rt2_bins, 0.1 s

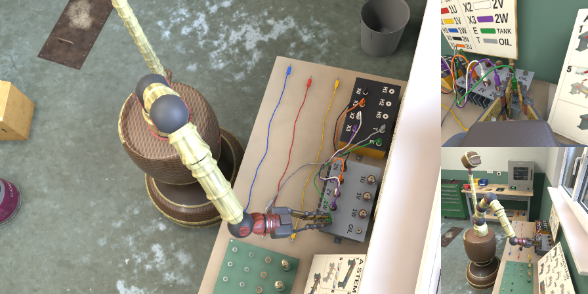R 629 -409 133, 90 19 -40, 20 -98 -1, 12. Camera 609 -799 1788, -19 35 -92, 98 9 -17

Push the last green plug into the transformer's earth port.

0 127 128 126 128 128 128 255
